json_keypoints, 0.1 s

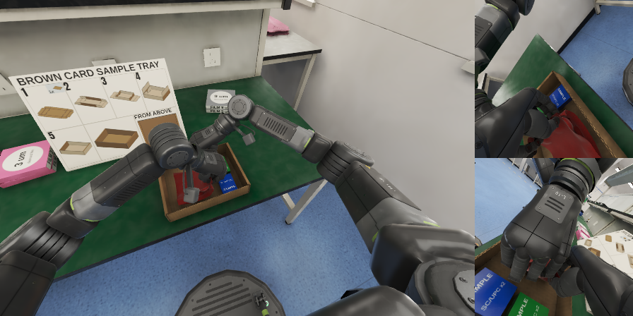R 514 -36 62, -3 20 -98, -11 97 20, 0, tips 16 44 122, 23 57 125, 4 56 124, -12 52 122, -28 54 109. L 441 -47 63, 18 19 -96, -10 98 18, 0, tips 15 -45 122, 21 -58 125, 4 -58 125, -13 -54 122, -28 -55 109. Base. Head -17 43. Camera 148 -25 536, 58 -22 -78, -29 -96 5
{"right": {"points": [517.6, -60.7, 179.8, 515.4, -46.2, 60.3, 513.2, -26.7, 64.4], "thumb": [16.2, 44.4, 121.7], "index": [22.8, 56.8, 125.1], "middle": [3.7, 56.2, 123.9], "ring": [-12.4, 52.3, 121.7], "little": [-27.6, 54.0, 109.3]}, "left": {"points": [418.7, -69.5, 178.3, 439.6, -36.7, 64.4, 441.6, -56.3, 60.8], "thumb": [14.9, -44.6, 122.1], "index": [20.8, -58.0, 124.6], "middle": [3.9, -57.9, 124.8], "ring": [-12.6, -53.8, 121.7], "little": [-27.6, -55.5, 108.9]}, "base": [0.0, 0.0, 0.000], "head": [-0.301, 0.750]}

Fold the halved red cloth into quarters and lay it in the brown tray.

{"right": {"points": [516.6, -60.0, 179.6, 514.5, -44.5, 60.2, 512.4, -25.0, 64.4], "thumb": [19.1, 67.4, 109.7], "index": [19.9, 40.4, 117.9], "middle": [4.7, 50.8, 121.1], "little": [-27.5, 54.0, 109.4]}, "left": {"points": [418.0, -68.5, 178.3, 438.9, -35.7, 64.3, 440.9, -55.3, 60.8], "thumb": [16.4, -50.9, 119.0], "index": [20.5, -51.9, 122.5], "middle": [3.7, -56.0, 123.4], "ring": [-12.6, -54.6, 121.7]}, "base": [-0.1, 0.2, 0.000], "head": [-0.303, 0.750]}
